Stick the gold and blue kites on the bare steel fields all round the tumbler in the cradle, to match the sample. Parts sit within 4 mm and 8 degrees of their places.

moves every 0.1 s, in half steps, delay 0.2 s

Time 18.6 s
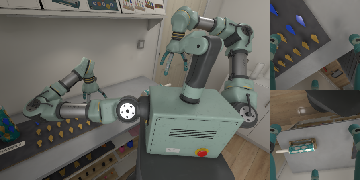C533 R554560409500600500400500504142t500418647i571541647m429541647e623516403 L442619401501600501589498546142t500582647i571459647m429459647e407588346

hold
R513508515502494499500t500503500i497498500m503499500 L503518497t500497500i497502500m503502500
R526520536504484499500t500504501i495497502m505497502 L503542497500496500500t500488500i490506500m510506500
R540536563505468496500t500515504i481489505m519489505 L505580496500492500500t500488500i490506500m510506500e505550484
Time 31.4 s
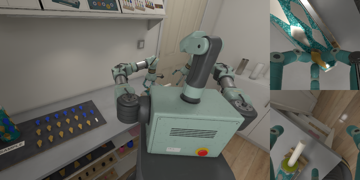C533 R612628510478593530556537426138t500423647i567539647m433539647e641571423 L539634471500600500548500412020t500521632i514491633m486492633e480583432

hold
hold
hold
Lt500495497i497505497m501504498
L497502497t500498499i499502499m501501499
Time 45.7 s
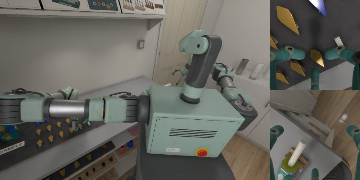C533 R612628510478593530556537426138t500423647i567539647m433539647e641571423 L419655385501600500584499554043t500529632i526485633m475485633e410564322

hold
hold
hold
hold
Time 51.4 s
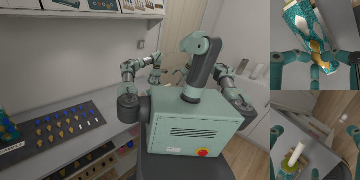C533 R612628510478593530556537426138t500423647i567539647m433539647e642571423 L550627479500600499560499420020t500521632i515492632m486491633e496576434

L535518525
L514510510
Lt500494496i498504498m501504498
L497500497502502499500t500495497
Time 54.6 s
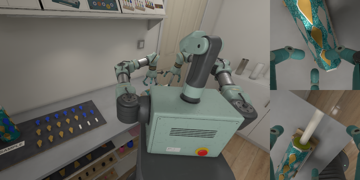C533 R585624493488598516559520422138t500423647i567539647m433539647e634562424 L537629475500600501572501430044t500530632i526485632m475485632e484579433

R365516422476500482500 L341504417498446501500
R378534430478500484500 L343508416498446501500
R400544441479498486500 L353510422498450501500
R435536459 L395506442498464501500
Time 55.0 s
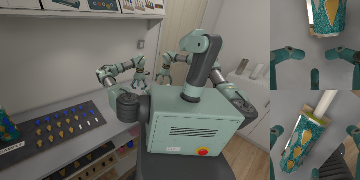C533 R564626480499600502560503420138t500423647i567539647m433539647e616558428 L511629462500600501589500454044t500530632i526485632m475485632e457583424

L444504467498480501500
R493506490498500499500 L483498486
R503500497
hold
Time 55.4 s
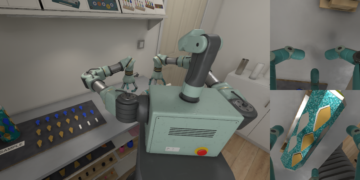C533 R553632474504600495561493421138t500423647i567539647m433539647e602562429 L495631453501600500596500472044t500529632i526485632m475485632e440586413

hold
hold
hold
L499498496
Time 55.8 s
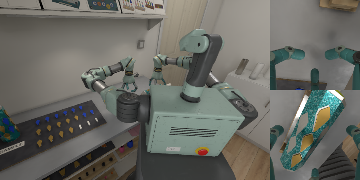C533 R553632474504600494561493421138t500423647i567539647m433539647e601562429 L495631453500600500596500473044t500529632i526485632m475485632e439586412

hold
hold
hold
R502540499t500505500i496498500m504498500 L452502473500484500500
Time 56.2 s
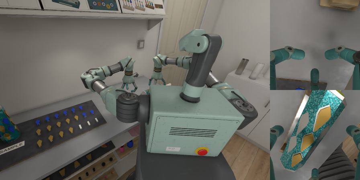C533 R553632474504600494561493421138t500423647i567539647m433539647e601562429 L494631453500600500596500473044t500529632i526485632m475485632e439586412

R502578499t500513500i490494500m510494500 L403510448500466500500
R503578497i490494500m510494500 L363516427500452500500
R501546496t500508500i490494500m510494500 L348522421500448500500
Rt500504500i490494500m510494500 L348524419500448500500
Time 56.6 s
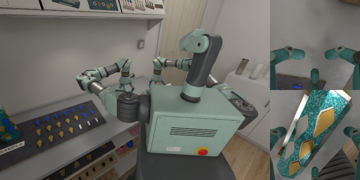C533 R553639474504600494561493421122t500432647i560535647m440535647e601565429 L486632449500600500599500483044t500530632i526485632m475485632e434586407

R503504497t500504500i490494500m510494500 L348528419500448500500
Rt500505500i490494500m510494500 L350532420501448502500
Rt500507500i496498500m504498500 L350540420499448502500
Rt500495500i496498500m504498500 L353550423499448502500
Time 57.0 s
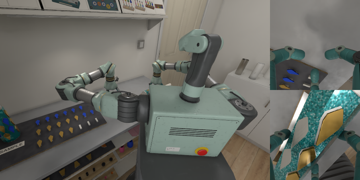C533 R553643474504600495561493421099t500438647i548528647m452528647e601569430 L461637436501600500599499512044t500530632i526485632m475485632e418587385

Rt500499500 L360560426500448500500
Rt500504500i493496499m506496499 L385572437500452500500
Rt500513500i487492498m512493498 L413576453501458502500
Rt500513500i487492498m513492498 L449560471501472502500
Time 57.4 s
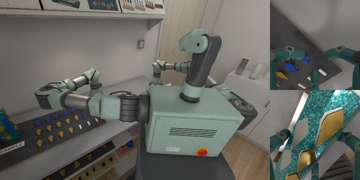C533 R553644474504600494561493421093t500438647i544526647m456525647e601569430 L437646424501600500592500540044t500529632i526485632m475485632e409583362

Rt500515500i489492499m512492499
Rt500515500i492491499m508492499
R503496497t500514500i494491499m505491499 L499500496
Ri495490499
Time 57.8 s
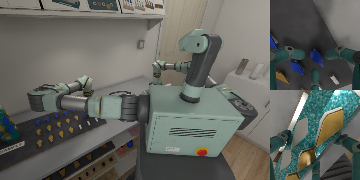C533 R553644474504600494561493421081t500440647i535524646m465524646e601569430 L428655419500600500584500554044t500529632i526485632m475485632e408580354

hold
Ri496489499m504490499
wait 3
R504496499i497489499m503490499 L506496498
hold
hold
Ri498489499m502490499
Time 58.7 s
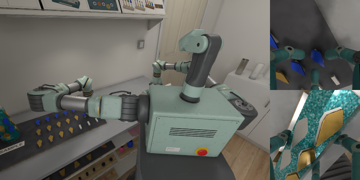C533 R553643474504600494561493421080t500440647i536523646m465523646e601569430 L428655419500600500584500554044t500529632i526485632m475485632e407580353

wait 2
R503494497508502506500 L502502499t500494500i496502500m504503500
R505494494516502512500 L502508499
R506494494527500521500 L502508499t500495500i496502500
R506494492535500527500 Lt500497500i496502500m504502500
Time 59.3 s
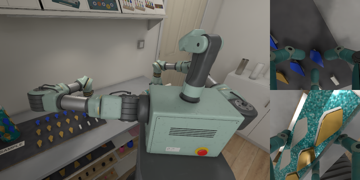C533 R553643474503600496560495420081t500440646i536523647m465523646e602569430 L428655419500600500584500554039t500527632i525486632m476486632e407580353

R504496493540500530500 Lt500498500i496502500m504502500
R503498491541500531500 Lt500498500i496502500m504502500
R501502491542500533500 Lt500497500i496503500m504502500
R502504493542500533500 Lt500497500i496503500m504502500
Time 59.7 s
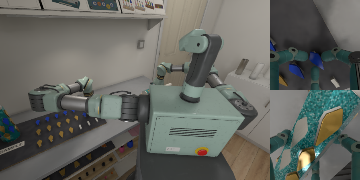C533 R554644475490598515559518422081t500440646i536523647m465522646e616569429 L429657419500600500584500554029t500522632i520488632m481489632e408580354

R502506493542500533500 L501498498t500497500i496503500m501501500
R502508493541500531500 Lt500496500i496502500m499500500
R502510493538500530500 Lt500496500i501500500
R500512494535498527500 Lt500500499i498501499m501501499
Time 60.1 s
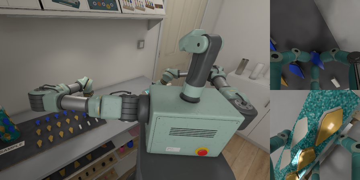C533 R553645475473589537554546429081t500440646i536523647m465523646e631574427 L428657419500600500584500554022t500519633i516491633m483490633e408580354

R501508496525498520500 Lt500499498i496503496m505503497
Lt500497497i492505495m508505495
Lt500497499i493505496m506504497
Lt500496498i495504497m504503498
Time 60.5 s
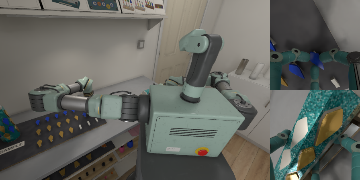C533 R553647475461577551546564439081t500440647i536523647m465523646e640583424 L428657419500600500584500554022t500519632i516490632m484490632e408580354

Lm502503499
Li497504498
Rt500507500i498495499m501496499 L504484499500502500500
R503498497t500501500i500500501m501500500 L509462501500508500500
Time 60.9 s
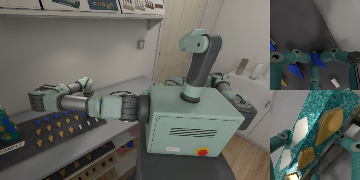C533 R553647475460576552546566440081t500440647i536523647m465523646e641585423 L428657419500600500584500554020t500520633i514490632m486490631e408580354

Rt500498500i501501500m499501500 L528434510500518500500
Rt500497500i503501500m497501500 L558412524500532500500
R503496495t500496500i504501500m496501500 L591404539500546500500i498505497m501503499
R503494495t500494500i512505500m488505500 L616408552500554500500
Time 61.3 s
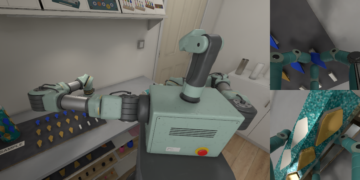C533 R553647475460575552546566440084t500438646i537525647m464525646e642585423 L431651420500600500587500549020t500520633i514490632m486490632e408580354

R506486492t500488500i521510500m478510500 L633420560500558500500t500494496i497506497m501504499
R514474483498500499500t500485500i525512499m474512500 L645432564500558500500m502504498
R527452479495500497500t500489501i519509499m480510500 L650444567500558500500m501504499
R545426482494500494500t500494500m490505499 L655452568500558500500t500495496i498505498m500503499
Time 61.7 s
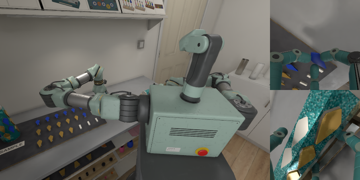C533 R553646474460575552546566440113t500428647i552531648m448531647e642584423 L449637429500600500598500521020t500520633i514491632m486491632e410584367

R571414501491500492500t500499500 L656460567500558500500
R596418527489500491500t500502500 L657464569500560500500t500494496m500503500
R617432556484500490500t500504500 L657470569500560500500
R628450576484500488500 L658476571500560500500
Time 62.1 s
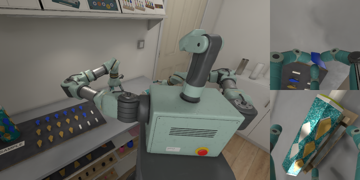C533 R561635473463579549548562438140t500420647i566538647m434538647e647576421 L473630441500600500599500489021t500520633i515491632m485491632e421587391

R631464588484500488500 L658480571500558500500
R630476592484500488500 L658484571502558499500
R630482596484500488500 L658488571502558499500e644480596
R628488599484500488500 L659494569502560499500e651484584
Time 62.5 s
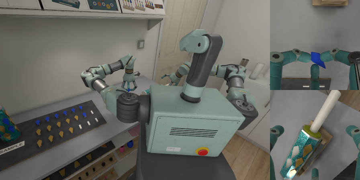C533 R581628485468585542552553432137t500423647i566538647m434538646e654568416 L498626453500600499590500457021t500520633i515491632m485491633e439583412

R621492595484500488500 L654500566502558499500t500493496m502504498e654486572
R610494586486500490500 L645504564502554499500t500493495i496506497e647488556
R592500570489498491500 L633512560502550499500i496506496m503505497
R560498545 L618524552502548499500
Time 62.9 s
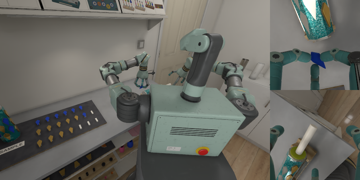C533 R602627502474591534554542428137t500423647i566538647m434538646e651566418 L524625465500600499571500430021t500520633i515491632m485491633e462580427

R532494522 L598530541502542499500t500493496
L563526527502528499500
L531514512
Lt500494496i497505497m502504498
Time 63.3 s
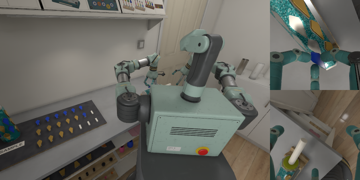C533 R612627509476593530556538426137t500423647i566538647m434538646e643568422 L543630474499600499551500414021t500520632i515491632m485491633e484578433

Lt500495497i498504498m501503499
hold
Lt500494496
hold
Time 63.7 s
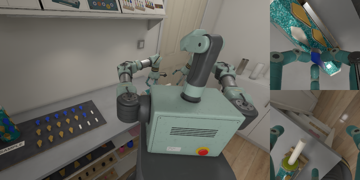C533 R612627509477593530556538427137t500423647i566538647m434538646e643568422 L545631475500600500547500412021t500520632i515491632m485491633e488579434

R496498495
R494498494 L497498497
L495498497
hold
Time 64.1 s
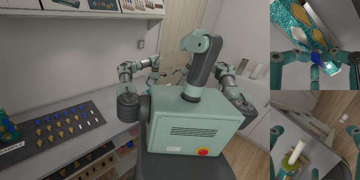C533 R612627509477593530556538427137t500423647i566538647m434538646e642568422 L545631475500600500548500412021t500520632i515491633m485491633e488579434

hold
hold
L501510496500496500500
L500522494501494498500
L500530494
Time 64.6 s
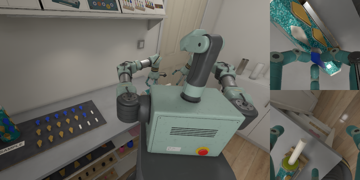C533 R612627509477593530556538427137t500423647i566538647m434538646e643568422 L545631475500600500548500412021t500520632i515491633m485491633e488579434

L499526496
L499518496500498500500
hold
Li496505497m502505497
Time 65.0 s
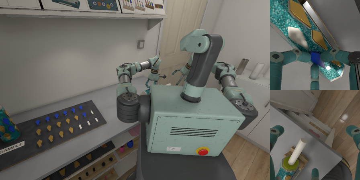C533 R612627509477593530556538427137t500423647i566538647m434538646e643568422 L545635475501600500550500413021t500520632i515491633m485491633e487582434

Lm503506497
Lt500494497i495506496m504506496
hold
L498504499t500497499i497503498m502503498
L498502499t500500501i499500500m500500501
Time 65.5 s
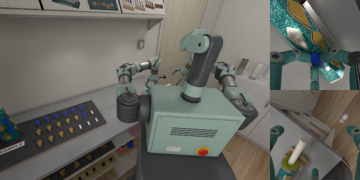C533 R612627509477593530556538427137t500423647i566538647m434538646e642569422 L545636475501600500550500414022t500520631i516491632m484490632e487583434

L498500499t500502500i501499500m499499500
L498496499t500503500i503498500m497498500
L498490499t500505500i504498500m496498500
L499482498t500508501i510495501m490495501
L489474493500498500500
L474466483500494500500m494497500
L445466471500484500500e443494490
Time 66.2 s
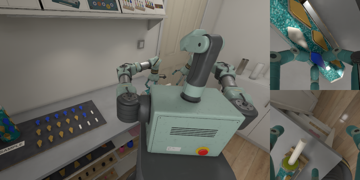C533 R612627509477593530556538427137t500423647i566538647m434538646e643569422 L545635475500600500550500414032t500525631i520489633m480488633e487582434

L411468454500472500500e409504482
L379476441500460500500
L360484432500452500500
L352490426500450500500
